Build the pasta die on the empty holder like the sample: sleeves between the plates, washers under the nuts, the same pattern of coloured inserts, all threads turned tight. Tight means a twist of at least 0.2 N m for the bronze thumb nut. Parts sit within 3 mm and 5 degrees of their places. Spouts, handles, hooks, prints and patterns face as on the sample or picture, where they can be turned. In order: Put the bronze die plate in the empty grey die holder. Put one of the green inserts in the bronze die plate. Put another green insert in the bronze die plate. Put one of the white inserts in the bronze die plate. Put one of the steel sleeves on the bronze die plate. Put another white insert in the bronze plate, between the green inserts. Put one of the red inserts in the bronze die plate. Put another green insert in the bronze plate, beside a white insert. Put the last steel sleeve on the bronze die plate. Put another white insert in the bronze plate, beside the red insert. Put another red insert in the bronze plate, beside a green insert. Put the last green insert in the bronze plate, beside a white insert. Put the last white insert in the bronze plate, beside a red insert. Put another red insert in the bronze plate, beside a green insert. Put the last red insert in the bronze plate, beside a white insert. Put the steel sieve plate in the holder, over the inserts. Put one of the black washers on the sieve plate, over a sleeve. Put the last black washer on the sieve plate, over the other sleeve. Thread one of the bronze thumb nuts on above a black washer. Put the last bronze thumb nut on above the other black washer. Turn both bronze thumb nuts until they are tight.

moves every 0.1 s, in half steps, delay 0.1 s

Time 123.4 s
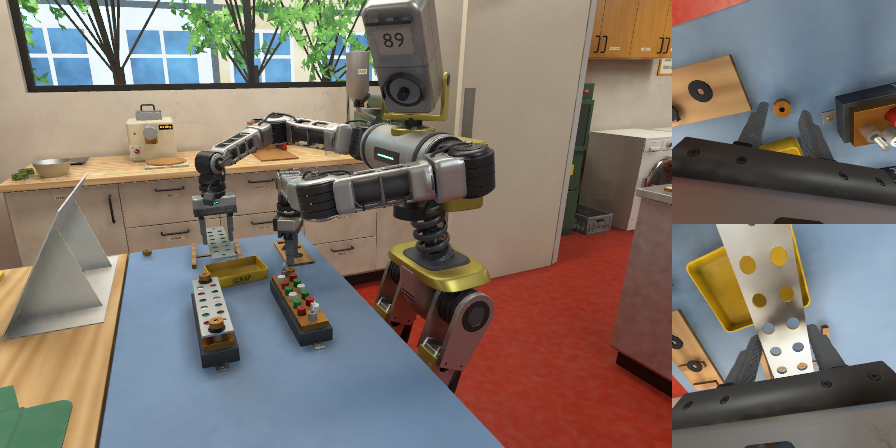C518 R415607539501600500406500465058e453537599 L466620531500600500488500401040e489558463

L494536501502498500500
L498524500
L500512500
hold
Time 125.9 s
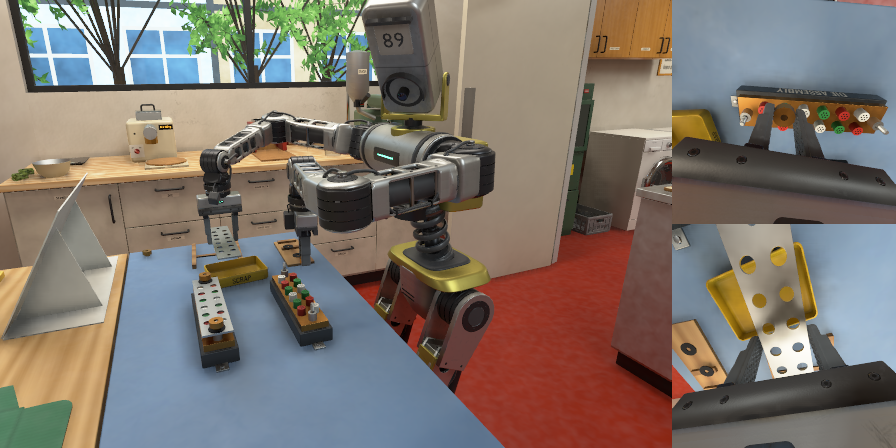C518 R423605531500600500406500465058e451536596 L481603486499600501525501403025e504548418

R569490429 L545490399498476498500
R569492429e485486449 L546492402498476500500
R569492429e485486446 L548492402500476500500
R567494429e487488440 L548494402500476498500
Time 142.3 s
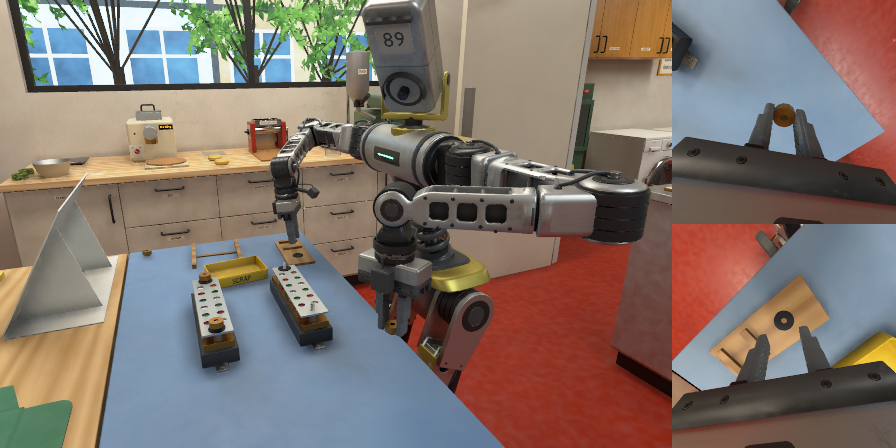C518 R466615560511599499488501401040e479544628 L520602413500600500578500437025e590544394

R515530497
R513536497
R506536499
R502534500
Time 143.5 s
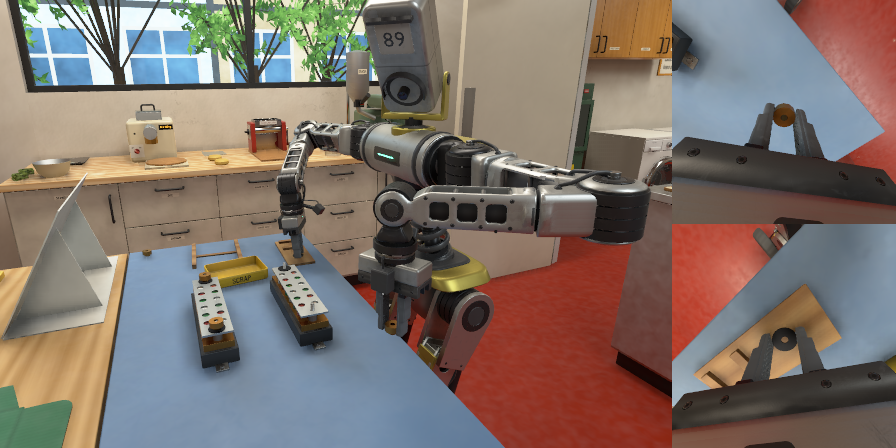C518 R469626560510600499488500401030e476546627 L520602413500600500578500437025e590544394

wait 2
R500500500
R500490500
R500474498
R500452484500506500500
R500438465500514500500
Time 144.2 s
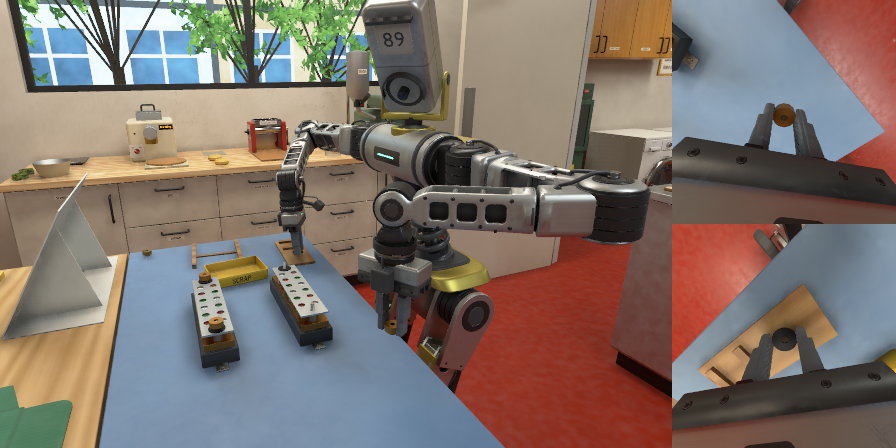C518 R469621558510600499486500401030e476545627 L520602413500600500578500437025e590544394

R499440440500522500500
R501450420500528500500e430474435
R501460410500532498500e424468420
R502468408500536498500e431470415
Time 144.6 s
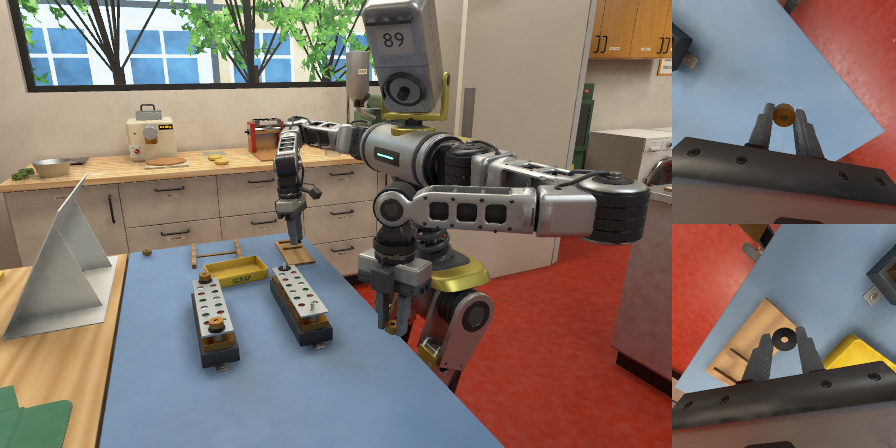C518 R469609542510600497467501406030e462539614 L520602413500600500578500437025e590544394

R504476409498536500500e442476411
R506480409498534502500
R508482410500534500500
R508486410500536500500
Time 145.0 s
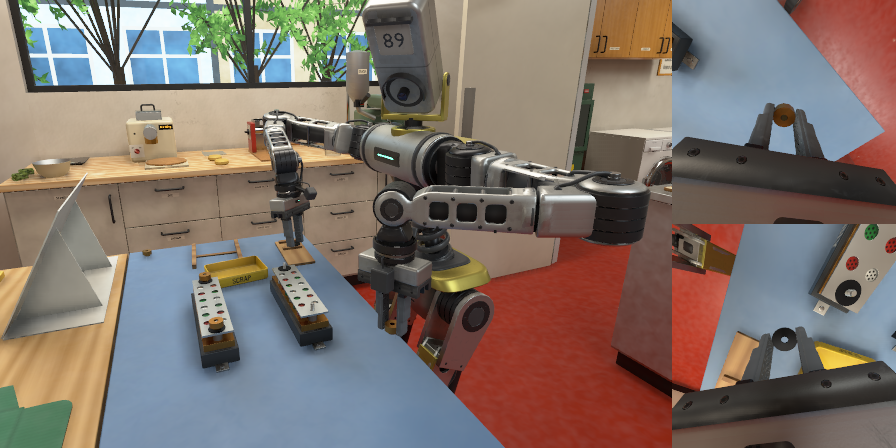C518 R470604522509600495443501418030e451535593 L520601413500600500578500437025e590544394

R508488410498536500500
R509490412498536500500e483484410
R513490413500534500500e487486409
R513492413500534502500e493492410
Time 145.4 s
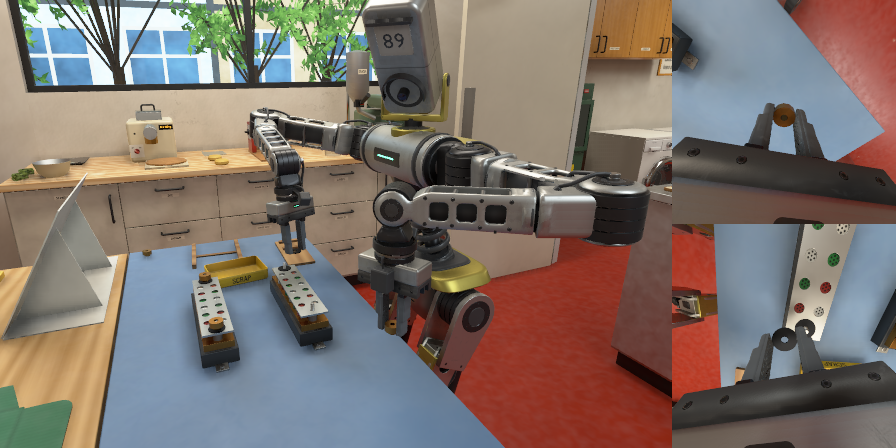C518 R473602502507600493423501436030e446532572 L520601413500600500578500437025e590544394

R515494413498536502500e501492410
R517496414498536500500
R517496416498534500500
R519498416500534500500
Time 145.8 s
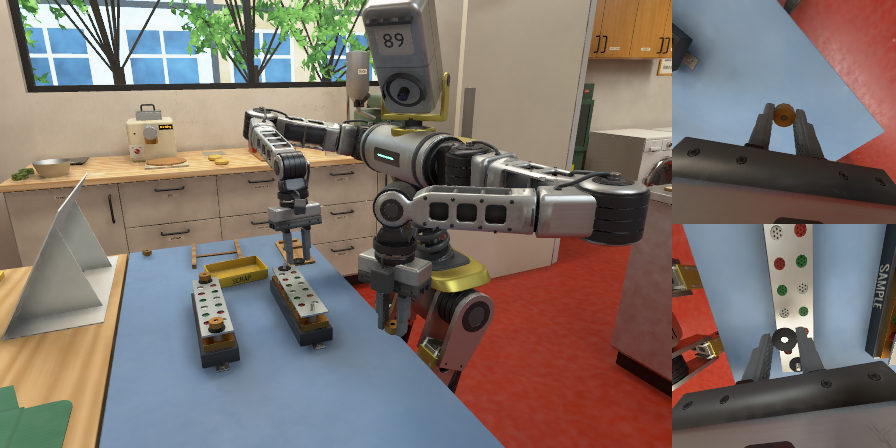C518 R476601482505599491409501459030e447531553 L520602413500600500578500437025e590544394

R521498416500534500500
R523500417498534500500
R523502417498534502500
R524506421500534502500
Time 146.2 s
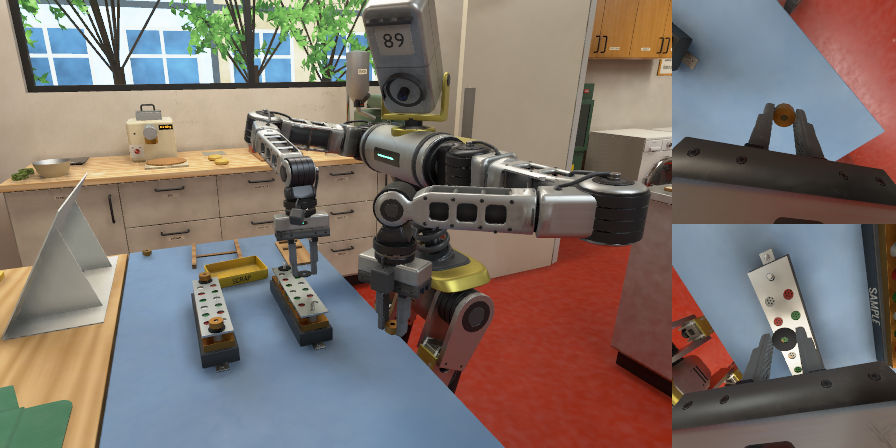C518 R481601464502599490401501485030e453532534 L520602413500600500578500437025e590544394

R520508439500526500500
R513510460498518500500
R504506480
hold
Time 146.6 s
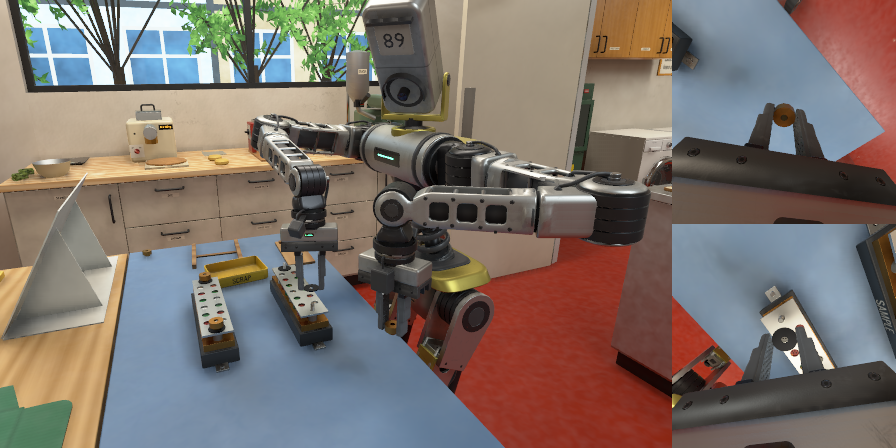C518 R484602454501599490400500499030e458533525 L520602413500600500578500437025e590544394

hold
hold
R501508488
R503518478
R504524482502500502500
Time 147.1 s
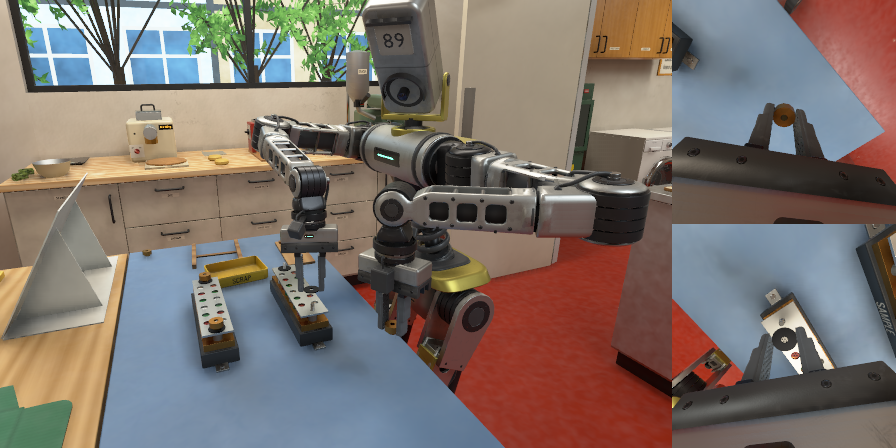C518 R484604452501599490400501499030e459535523 L520602413500600500578500437025e590544394

R502522490
R501520496
R498516500
R500508500
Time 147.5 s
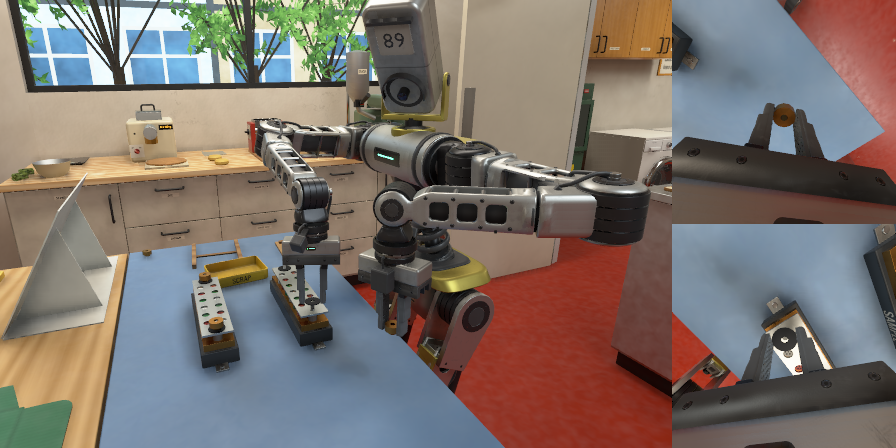C518 R485608450500600490400500499030e460537521 L520602413500600500578500437025e590544394

R500502500
hold
hold
R500508500
R500514500
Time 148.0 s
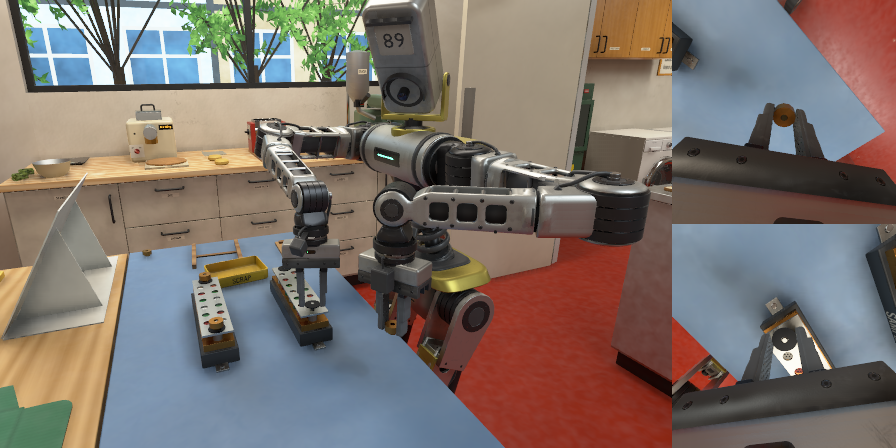C518 R485609450500600490400499499030e460538521 L520602413500600500578500437025e590544394

R500514500
R500510500
R500506500
hold
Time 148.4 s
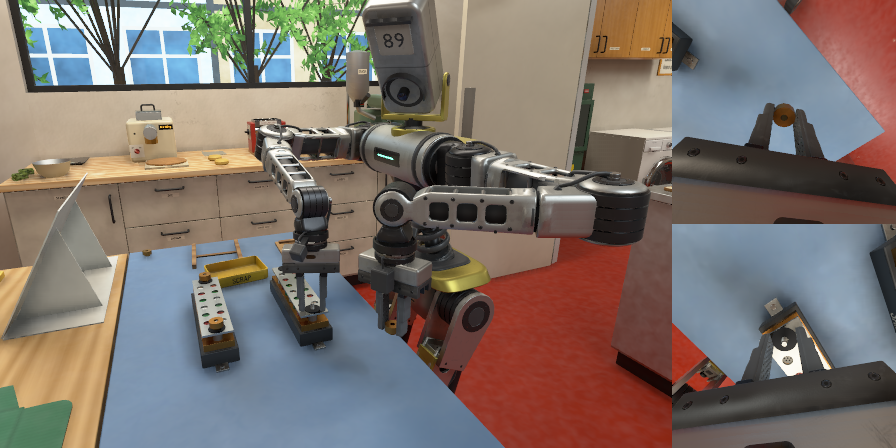C518 R484612450500600490400500499030e460539521 L520602413500600500578500437025e590544394

hold
hold
R500498500500500500510
R500496500500500500509
R500488500
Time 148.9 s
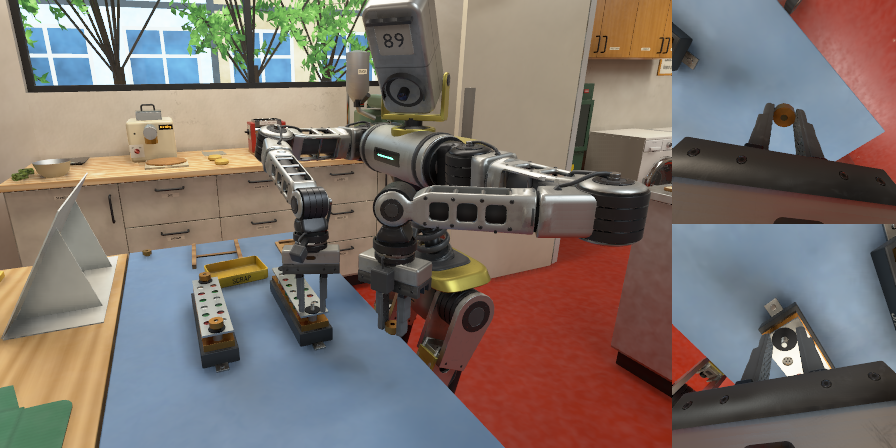C518 R484612450500600490400500499040e460539521 L520602413500600500578500437025e590544394

R497478503
R484460517498506500500
R464446531496512499500
R444450549492518500500
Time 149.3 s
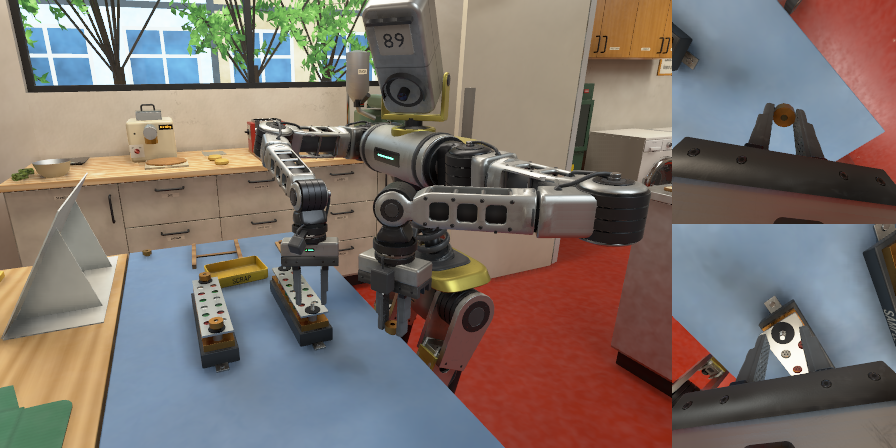C518 R481603453499599488400500504039e457534526 L520602413500600500578500437025e590544394

R431462563492522500500e460466587
R423472569492524500500
R421480571492526500500
R421486571491526502500
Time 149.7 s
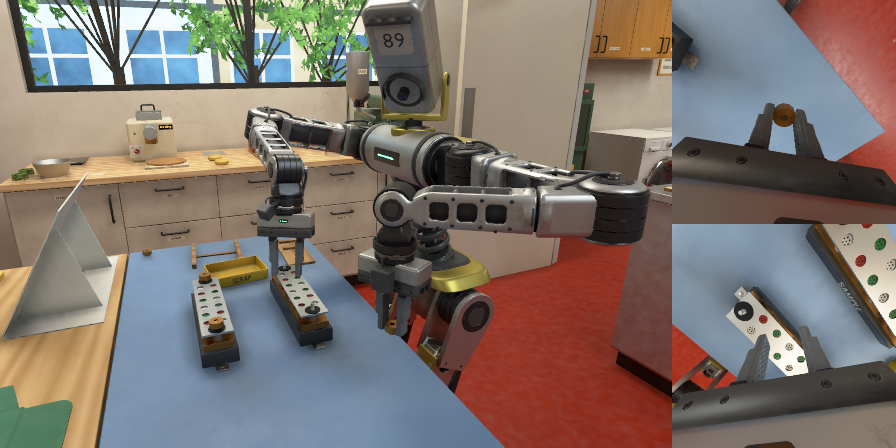C518 R466597466497598483402500519039e449528547 L520602413500600500578500437025e590544394

R421490571491524502500 L500498502
R420492573491524502500 L495494505
R418492572493526505500 L489490512
R418496572493526505500 L481490522
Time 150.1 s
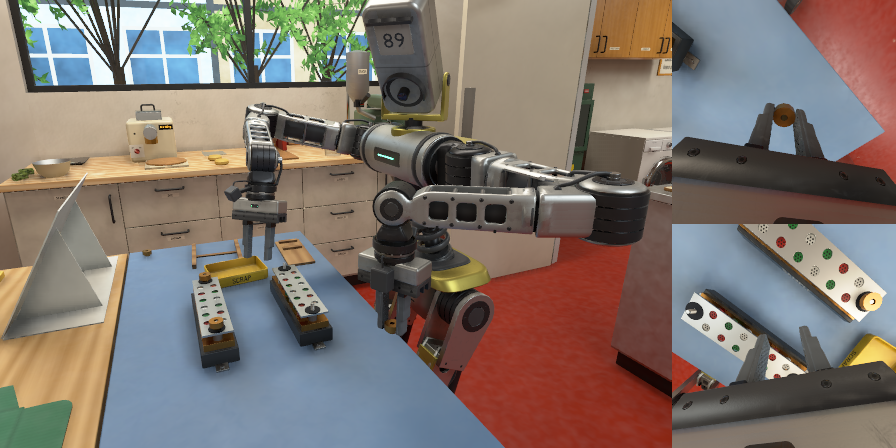C518 R449595482491597477408501538039e446529568 L519601414500600500578500437025e588544393

R418498572493526505500e507504579 L475492529
R418500572493526505500e512502576 L472494533
R418500572493526505500 L472496533
R418502572492526507500 L472496533
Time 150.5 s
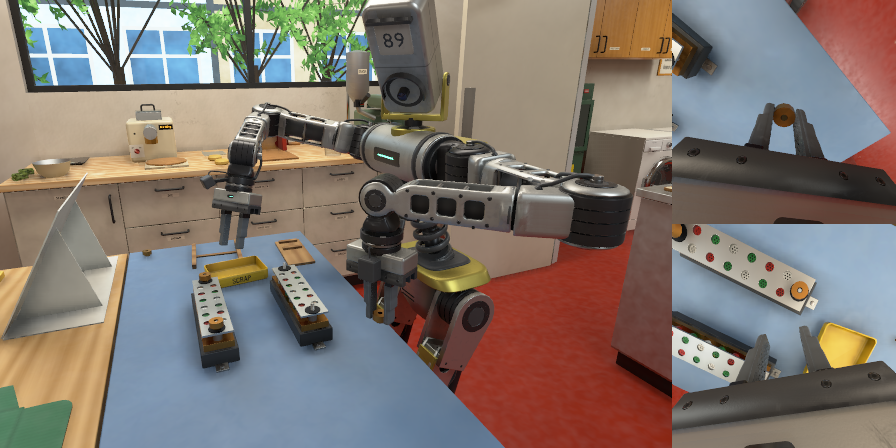C518 R431594499483595474417500556039e449530586 L514599421500600500578500437025e578545391

R418502572492526507500 L472498535
R418504574492526507500 L472498535
R418506574494526507500 L472498533
R418508574494526507500e518506539 L472500533e453494500
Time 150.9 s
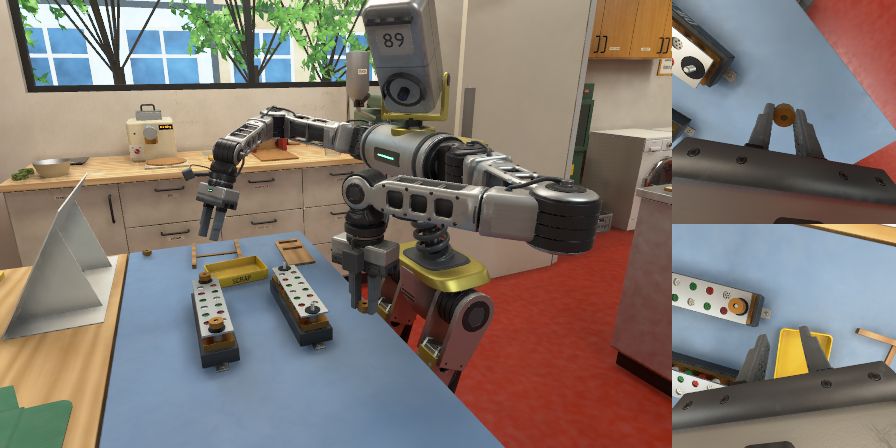C518 R412595515473592472430501571039e453534598 L508599428500600500578500437025e567546389

R418508574494526507500 L472500533
R418508574494524509500 L472498533
R420512574494524509500 L472500535
R418514574496526509500 L472502535
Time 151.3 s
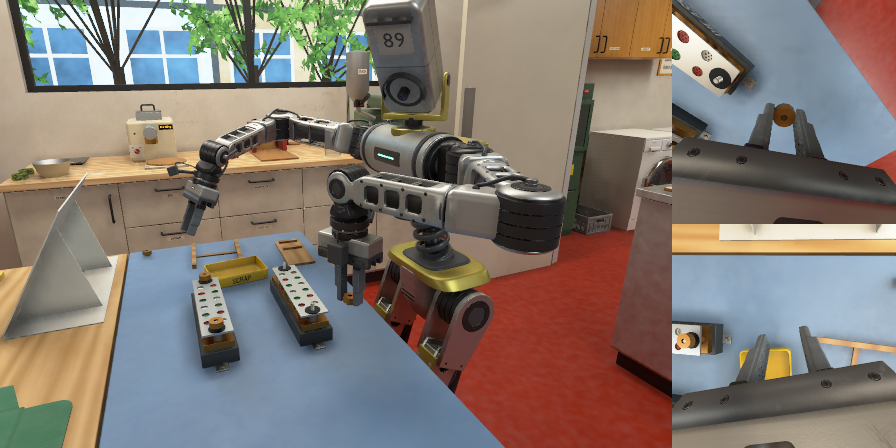C518 R394597532462589475445501583039e456536605 L501599436500600500578500437025e555545390

R420516574496526507500 L472502533
R420518574496526509500 L472502533
R420520574496526509500 L472502533500502502500
R420524573498526510500e491508486 L472502533
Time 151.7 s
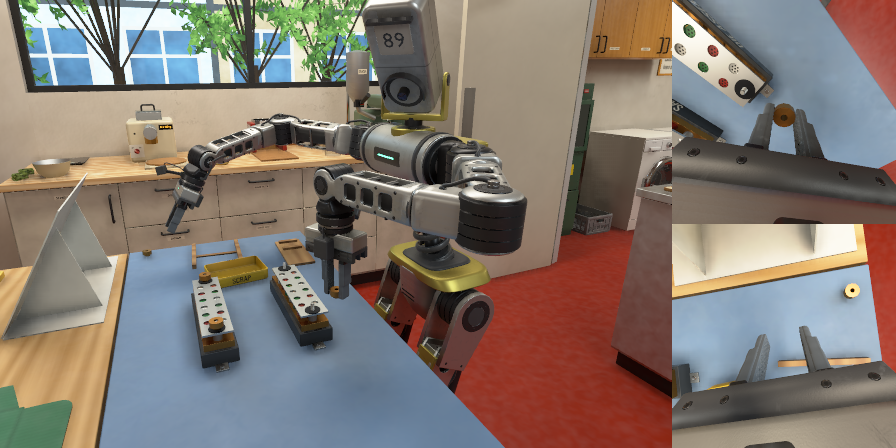C518 R376601549452586480463501593039e456540605 L495599443500600500578500437025e544546392

R423530571498524510500 L472504533
R425538569498522510500 L472506533
R433548563498522508500 L475508531
R454548541499516506500 L481510522
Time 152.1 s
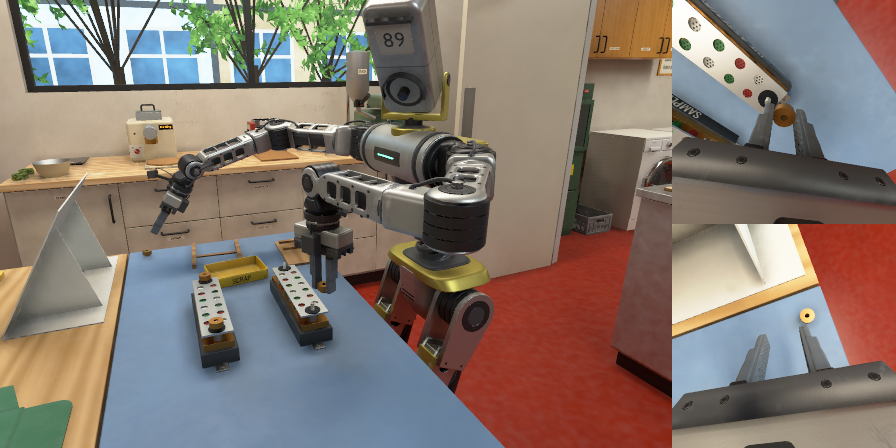C518 R359608565444582488480500598039e453545600 L489600451499600500577500436025e534547395

R475540521501508504500 L489510514502500500500
R490522508 L494506507
hold
hold
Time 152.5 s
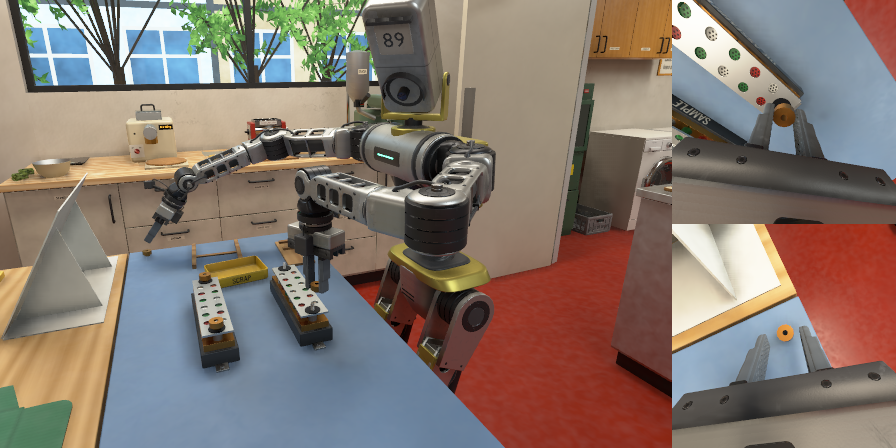C518 R354615569442581492486500599039e451549597 L487602453499600501577501436025e531548396

R500500498
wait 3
R500500498
hold
hold
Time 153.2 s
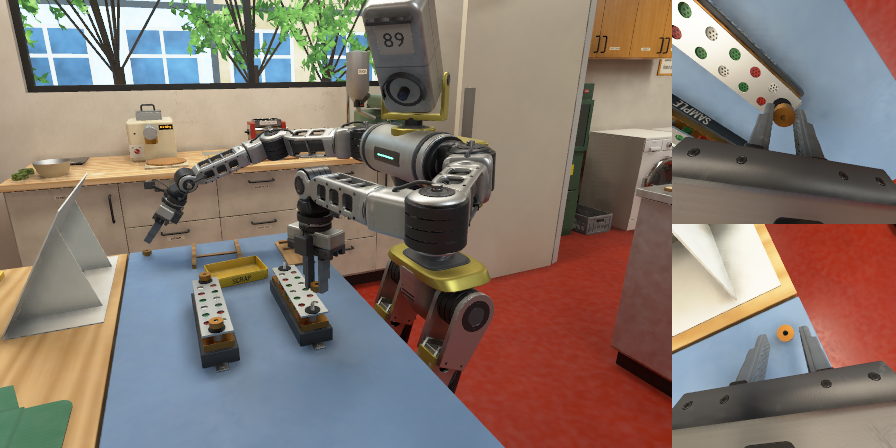C518 R354615569442581492486500599039e451549596 L487602453499600501577501436025e531548396

hold
R494514499 L493508492
R488530497 L487518485498500500500
R488540497 L487524487
R490542498 L493524494
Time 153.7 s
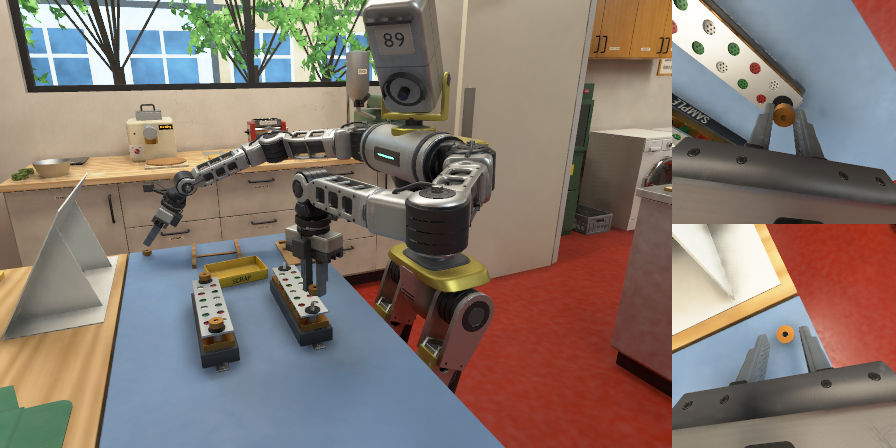C518 R353620569442581492486500599039e450553592 L485605451500600500577500436025e531549396

R494536499 L498520500500498500500
R496526499 L498516500
R498512502 L500514500
R500504500 L500514500
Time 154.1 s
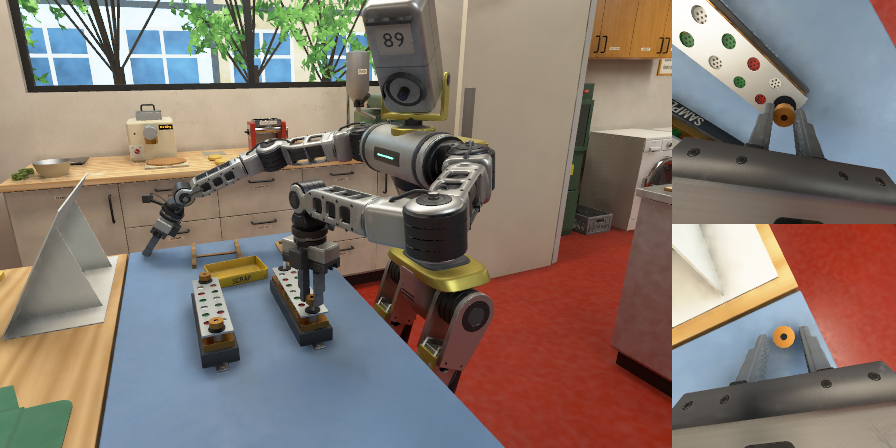C518 R352627568442581492486500599039e449557589 L484609451500600500578500437025e531551396

L500510500
hold
hold
hold
R500500500500500500461
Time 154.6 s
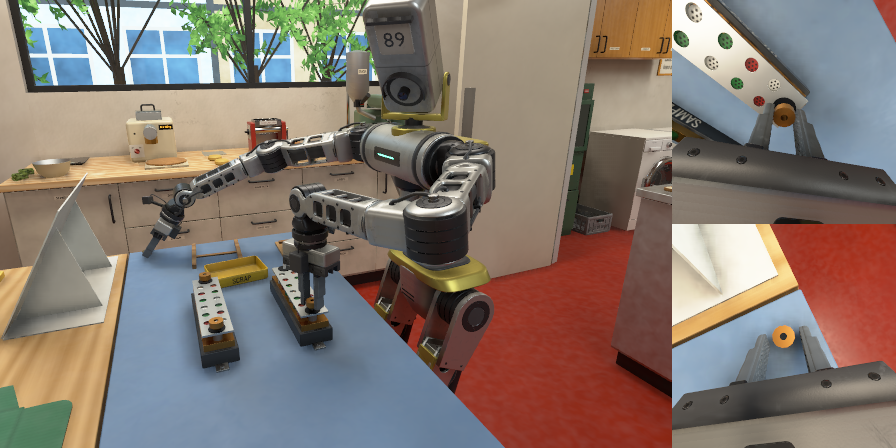C518 R352627568441581492486500599039e449557589 L484610451500600500578500437025e532551396

hold
hold
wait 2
R498496500
R498488500
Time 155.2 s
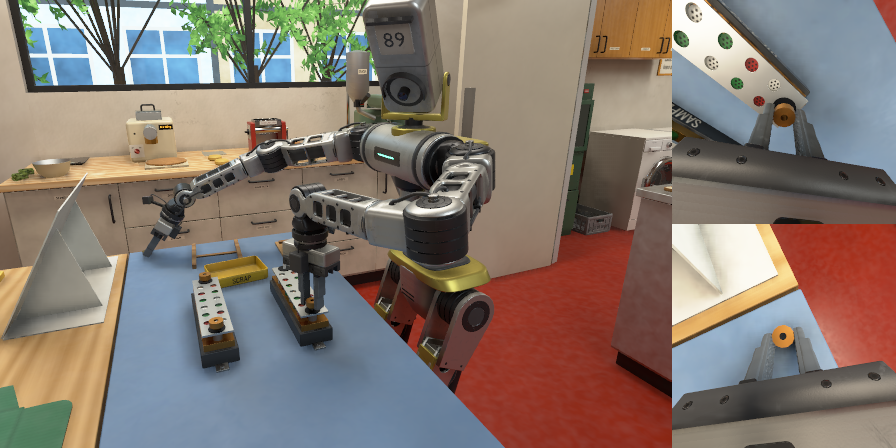C518 R352627568441581492486500599025e449557589 L484610451500600500578500437025e532551396

R500474500
R502462498
R517448489498502498500
R535440481
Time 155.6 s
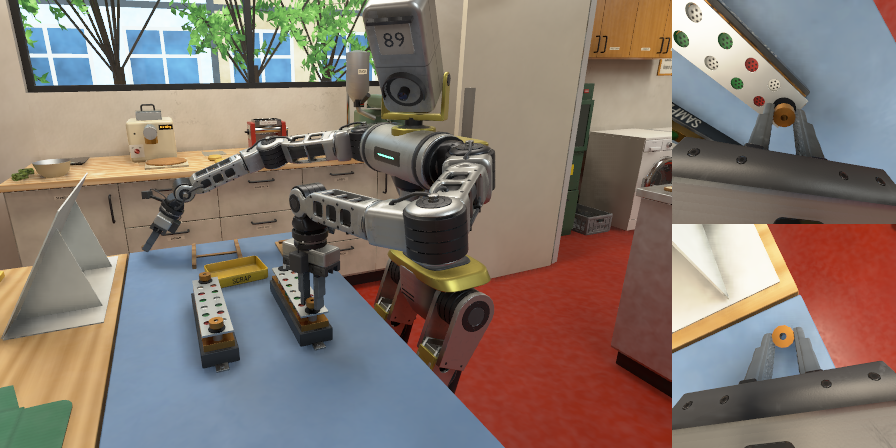C518 R352620568442581492486500599025e450551593 L484610451500600500578500437025e532551396

R560444468500504500500
R577456458500506500500
R586466454500506500500
R588474452500506500500e520472531
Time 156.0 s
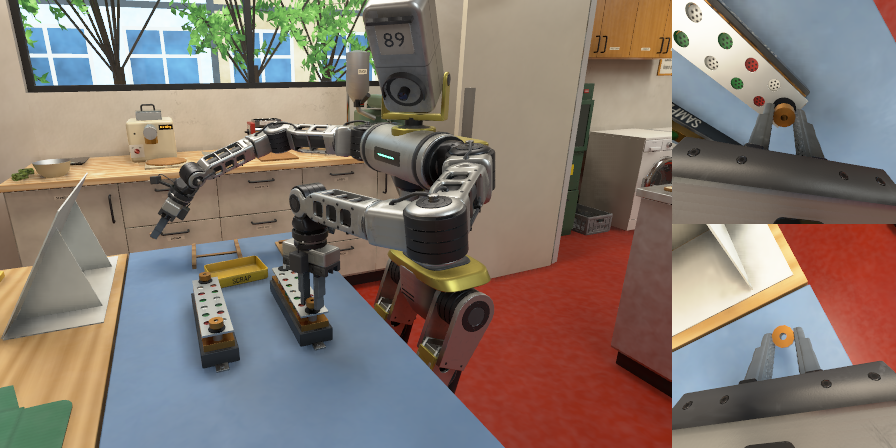C518 R366608560441580493489500599025e456542605 L484610451500600500578500437025e532551396

R589478450500508498500
R589482448500508498500
R591486449500506498500
R591488449500506498500
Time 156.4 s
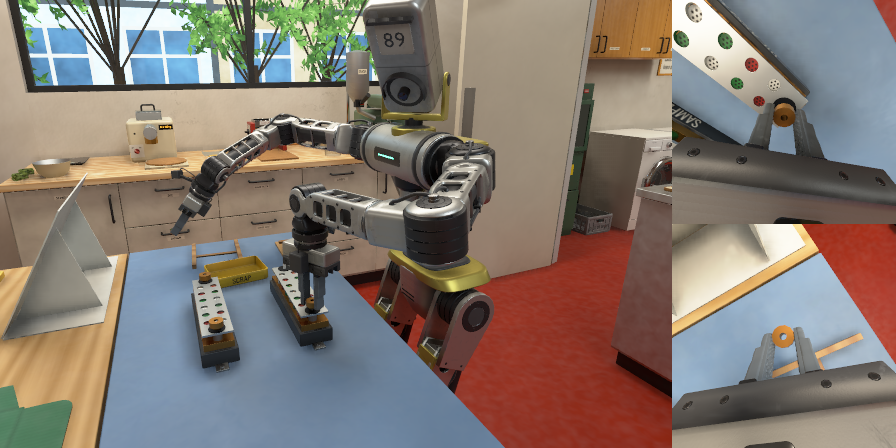C518 R387603549441580497495500600025e458538608 L484610451500600500578500437025e532551396

R591488449500508500500
R592490447500508500500e488490481
R591494449500506498500e482490469
R591494449500506498500e478490460
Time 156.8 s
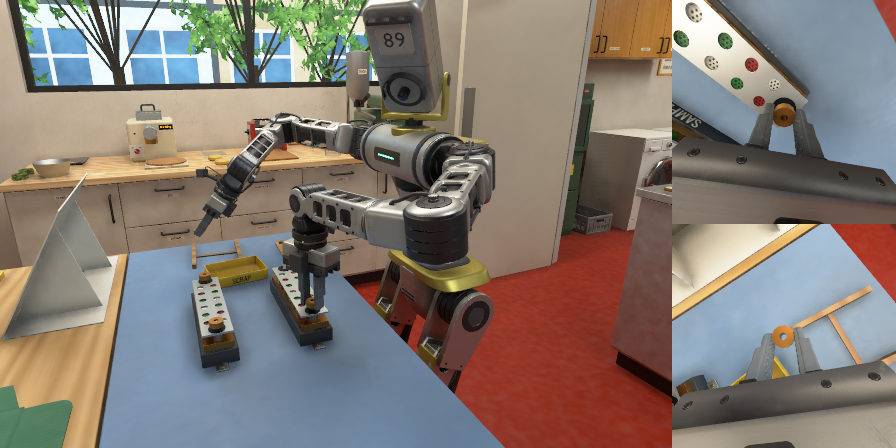C518 R407600538440580500500500600025e456537605 L484610451500600500578500437025e532551396

R591496449500506498500e474492449
R591496449500506500500e472492441
R591498449500508500500
R591498449500508498500
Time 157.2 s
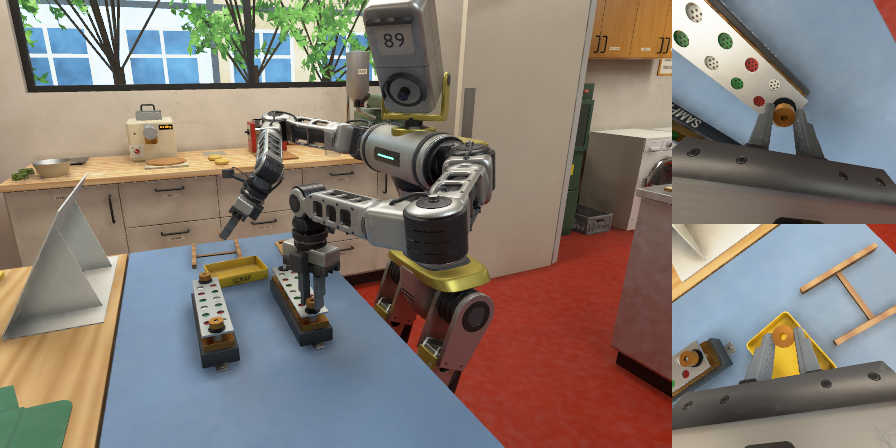C518 R428599527440580503505500600025e450535592 L484610451500600500578500437025e532552396

R591498449500506498500
R591500449500506498500e480502395
R591502449500508500500e487500384
R591502449500508500500e499482375 Le498494502
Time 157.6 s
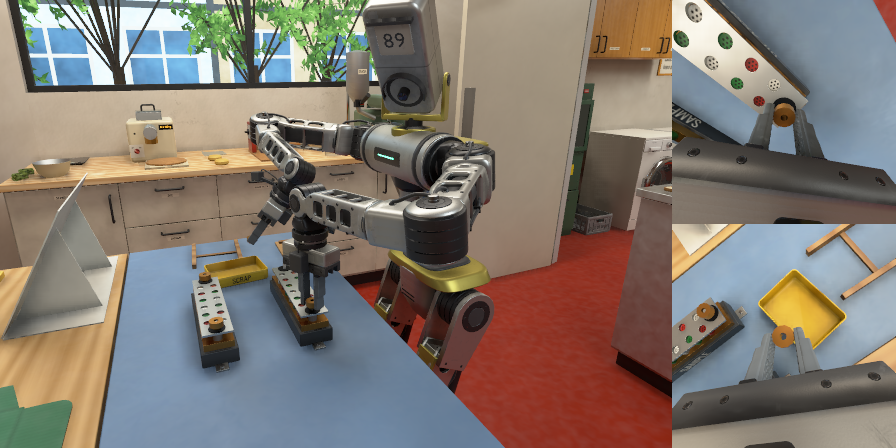C518 R448599515441580506510500599025e445535569 L484610451500600500578500437025e532552396

R591504450500506500500e514464370
R587506452500506500500e528466373
R570510462498506498500e532478401
R547510474498504498500e522490439
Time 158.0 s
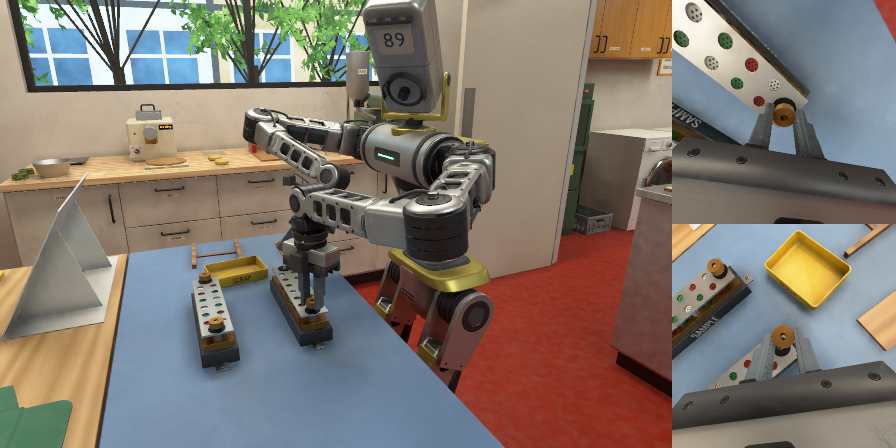C518 R468600504441580509515500599025e450529542 L484610451500600500578500437025e531551396

R521506488
R505502497
R500500500
hold
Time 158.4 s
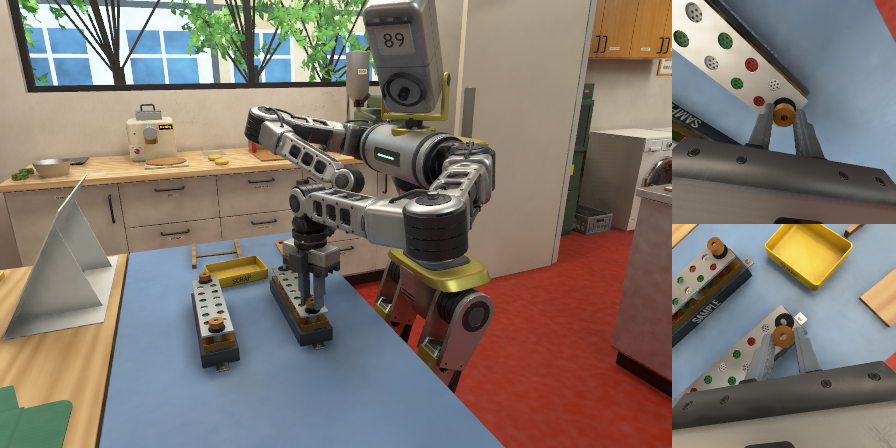C518 R472601502442581509516501599025e452529538 L484610451500600500578500437025e531551396

R496502499
R477510503
R460518505
R464522506
R479524503
